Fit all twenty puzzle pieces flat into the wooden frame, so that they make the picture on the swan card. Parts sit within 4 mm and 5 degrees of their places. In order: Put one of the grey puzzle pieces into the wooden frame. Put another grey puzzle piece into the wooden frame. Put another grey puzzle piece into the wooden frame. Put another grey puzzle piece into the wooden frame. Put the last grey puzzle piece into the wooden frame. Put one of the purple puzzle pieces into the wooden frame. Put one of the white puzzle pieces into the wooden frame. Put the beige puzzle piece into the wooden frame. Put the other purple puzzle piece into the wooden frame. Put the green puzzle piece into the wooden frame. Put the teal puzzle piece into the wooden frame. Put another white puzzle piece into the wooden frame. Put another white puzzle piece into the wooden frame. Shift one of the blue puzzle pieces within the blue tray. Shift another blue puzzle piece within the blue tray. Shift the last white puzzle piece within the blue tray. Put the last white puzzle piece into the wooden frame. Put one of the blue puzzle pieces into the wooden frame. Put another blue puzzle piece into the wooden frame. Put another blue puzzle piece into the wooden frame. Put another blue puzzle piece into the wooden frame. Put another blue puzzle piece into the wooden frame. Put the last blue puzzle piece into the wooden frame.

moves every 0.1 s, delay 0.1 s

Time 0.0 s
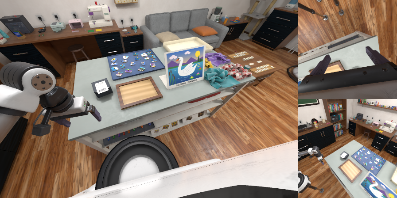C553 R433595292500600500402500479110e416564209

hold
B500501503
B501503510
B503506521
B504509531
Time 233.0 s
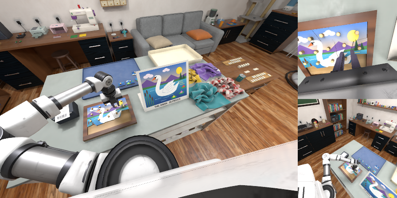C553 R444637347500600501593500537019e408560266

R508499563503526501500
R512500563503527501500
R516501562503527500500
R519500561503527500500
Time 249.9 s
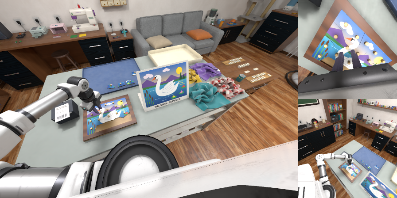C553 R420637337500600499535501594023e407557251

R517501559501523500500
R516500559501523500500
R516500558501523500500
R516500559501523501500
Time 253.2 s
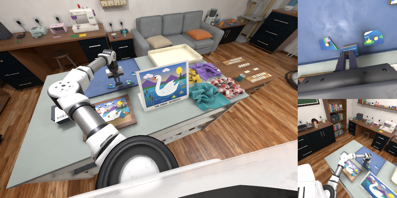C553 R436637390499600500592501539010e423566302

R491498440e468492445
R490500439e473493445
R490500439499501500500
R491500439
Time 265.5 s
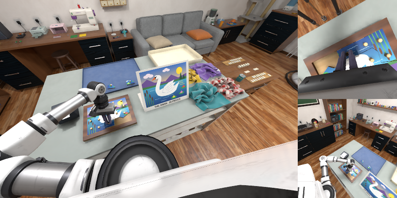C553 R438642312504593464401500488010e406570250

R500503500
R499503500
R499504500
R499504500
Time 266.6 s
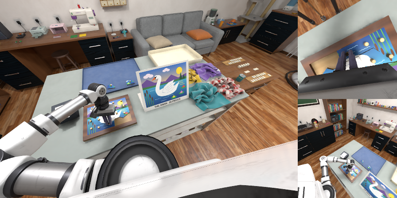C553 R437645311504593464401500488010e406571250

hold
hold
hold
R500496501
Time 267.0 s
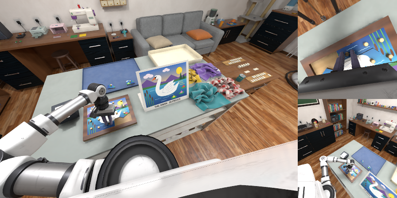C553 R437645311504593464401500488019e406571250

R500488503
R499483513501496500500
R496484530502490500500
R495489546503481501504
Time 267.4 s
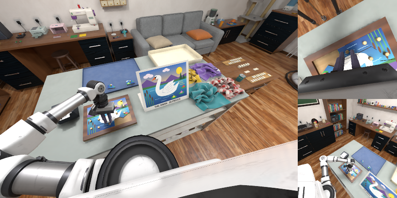C553 R437640314505594465401500485019e406569251

R496494556505472502500
R498498559506466503500
R501500561507463503500
R504501561506463504500
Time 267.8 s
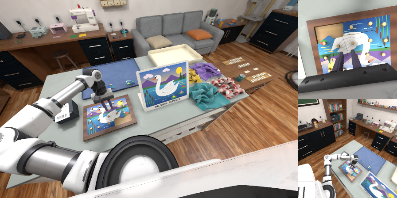C553 R435637337514596475414499449023e407570265

R507501561505463506500
R510500561505463507500
R513500560505463507500
R517501559503463507500
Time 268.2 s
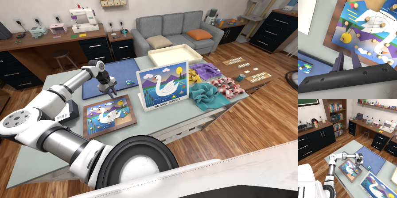C553 R438637366515599492460499408023e413570285

R520501558502463507500
R522501557501463508504
R524501555500463508500
R525501551500468507500
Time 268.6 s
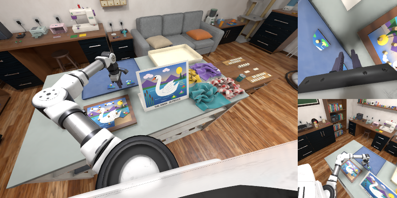C553 R445637388508600499508499400023e423568302

R524502543500477505500
R520505532500486503497
R513507521
R507506512
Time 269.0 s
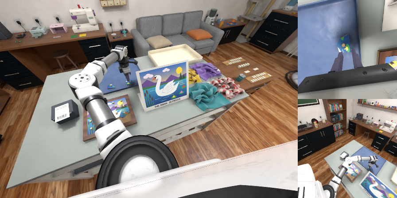C553 R455638407501600499543499410027e439569319

R503503505
hold
hold
hold
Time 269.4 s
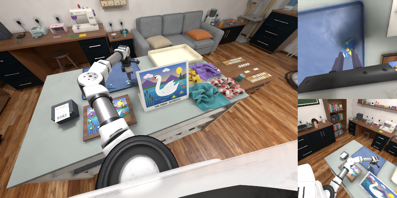C553 R457639410500600500544500410024e443570322

hold
R500505500
R500511499
R500516499
R499516500
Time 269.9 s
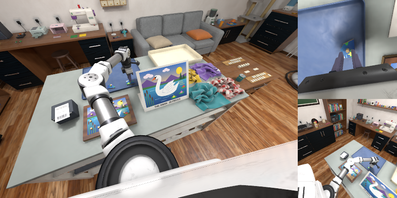C553 R457644410500600500544500410024e443573322

R500513500
R501509500500500500476
R500505500
hold
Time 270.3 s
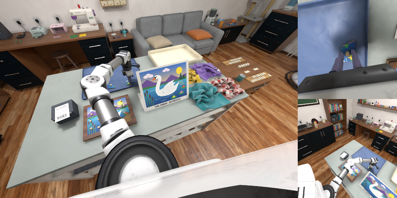C553 R457648410500600500543500410016e443575322

hold
hold
hold
R500498500
R500491500
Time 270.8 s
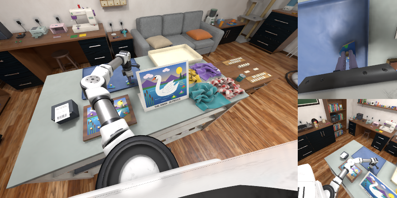C553 R457648410500600500544500410010e443575322

R498482497
R488477486
R476478473
R468484461
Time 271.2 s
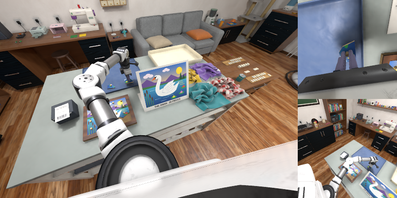C553 R452639404500600500543500410010e436569316

R465492453
R467498447
R472500443
R479500441
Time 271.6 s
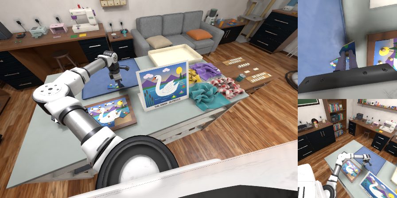C553 R440637385500600501543501410010e422565301

R486500439499499500500
R494500438
R501500438
R509500438
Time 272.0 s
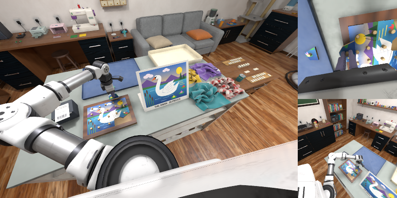C553 R435637355499600501544501410010e410560271

R515500439
R522501442
R526502445
R526505453e499499468
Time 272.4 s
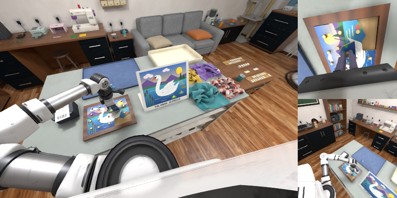C553 R444637330499600500544501410010e408555251

R524508462
R517512476
R509513488
R503508496
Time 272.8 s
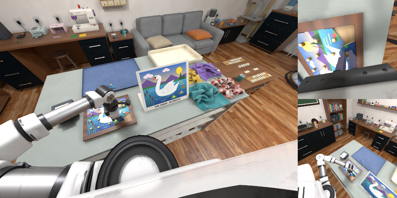C553 R452642318500600500544500410010e407557245

hold
hold
R501500500
R501502501
R501504501500501500500
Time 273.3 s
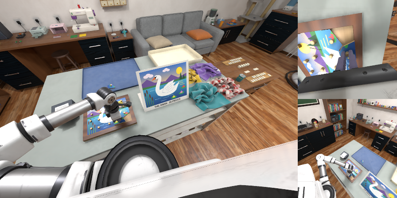C553 R452643318500600500544500410010e407557245

R501504501
R501503501
R500503500
R500503500
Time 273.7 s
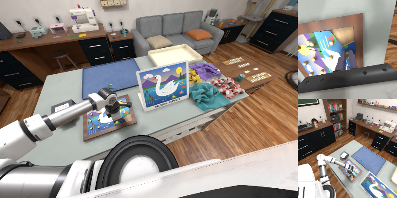C553 R452644318500600500544500410010e407558246

R500503500
R500503500
R499503499
R499503499
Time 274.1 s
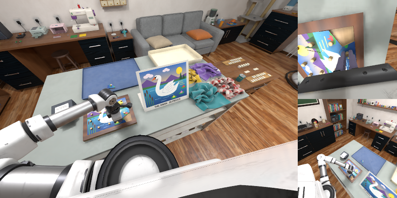C553 R452646318500600500544500410010e407559247

hold
hold
R500501500500500500514
R500501500500500500509
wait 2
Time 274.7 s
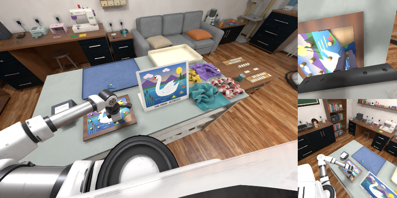C553 R452646318500600500544500410010e407559246

R500499500
R500491501
R499484504
R493480517
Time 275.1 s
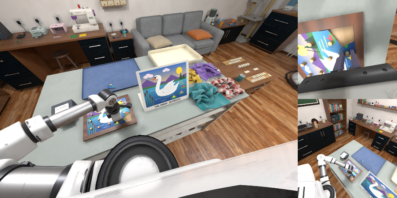C553 R452645318500600500544500410019e407558246

R487481531500500500504
R482488544
R479495552
R478499555
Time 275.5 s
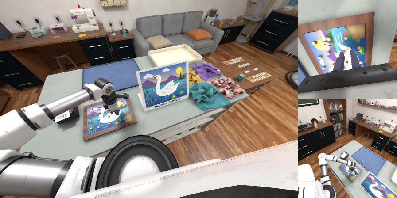C553 R446637334500600500544500410023e408556258

R477500555
R477500555
R477501555
R477501555
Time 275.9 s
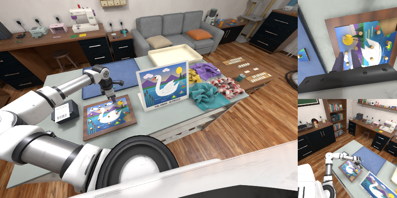C553 R436637358500600499544499410023e411561276

R477500555501500501504
R477501555
R478502553
R481502547
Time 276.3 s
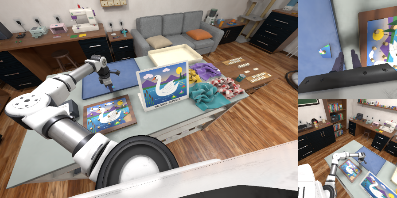C553 R427637379500600499544499410027e416564291

R484503539501500501497
R488505527
R492506516
R495504508500500501507
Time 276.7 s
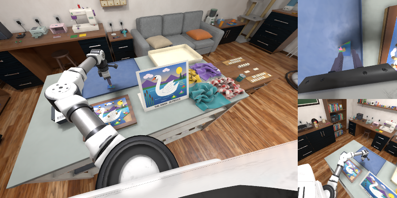C553 R420638396500600500544500410027e427570308

R498502502500500500500
hold
hold
hold
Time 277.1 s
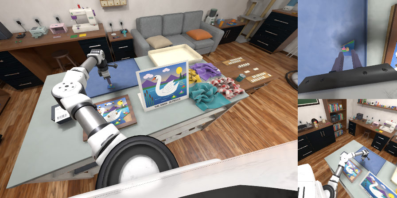C553 R419639397500600500544500410024e428570308

hold
R500506500
R500512500
R500516500
R500516501
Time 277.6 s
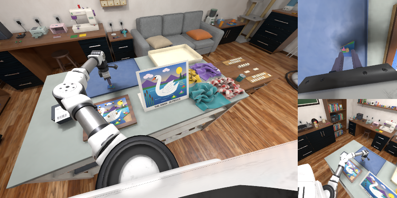C553 R419643397500600500544500410024e428573309

R500514501
R500510500500500500476
hold
R500501500
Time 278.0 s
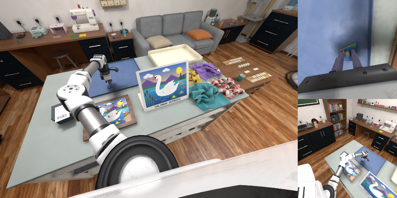C553 R419648397500600500544500410024e428575309

hold
hold
R500500500
R500498500
R500491500
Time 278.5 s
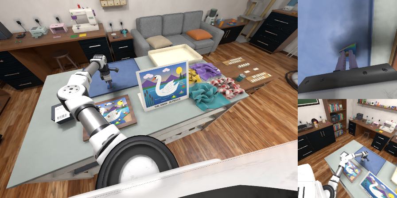C553 R419648397500600500544500410010e428575309

R502482497500499500500
R510476484500493500500
R518476469500485500500
R524484457500475500500
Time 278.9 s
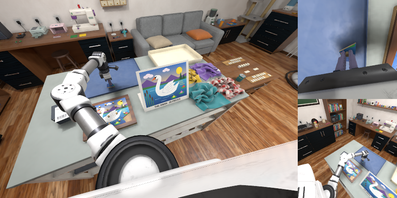C553 R422640393500600500550501414010e422568301

R528493451499466499500
R530499449499462499500
R531500449499461499500
R531500448500461499500
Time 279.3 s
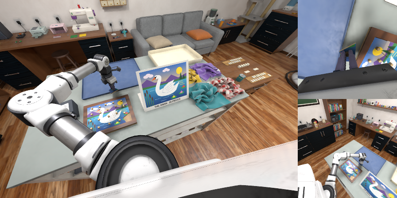C553 R432637375499600500582501442010e415561288

R530500448500461499500e490486466
R530500449499461499500e493488470
R531500449499461499500
R531501449499461500500
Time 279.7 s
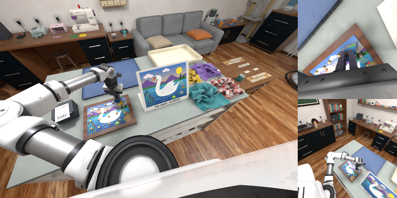C553 R448637350500600500600500504010e411553270

R530502450500462499500
R527504454500470499500
R523507461499480499500
R515512475499490500500
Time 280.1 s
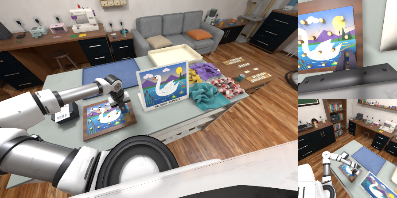C553 R460638329500600501586500551010e410547261

R507513488
R503509495
hold
hold
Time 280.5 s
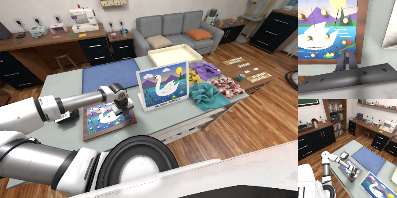C553 R463642324500600500583500555010e410549261

hold
R500500501
R499499501
R498500501
R499501501
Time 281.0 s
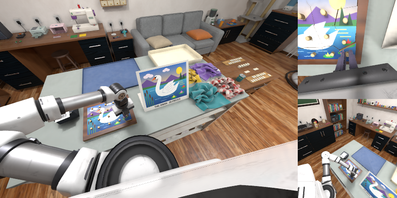C553 R463642324500600500583500555010e410549261

R500503500
R500503500
R500503500
R500503500
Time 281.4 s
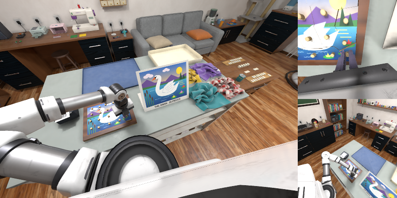C553 R463643325500600500583500555010e410549261

R500503500
R500503500
R500503500
hold
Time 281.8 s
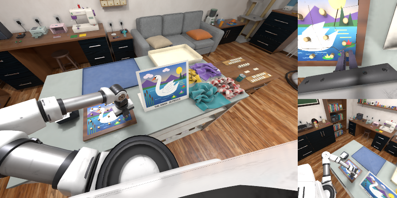C553 R463645325500600500583500555010e410550262

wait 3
R499500500500500500514
R499500500500500500509
hold
hold
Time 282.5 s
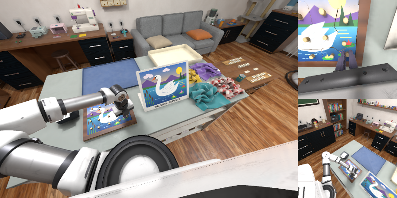C553 R462645325500600500583500555010e410550262

hold
hold
R500498500
R500490500
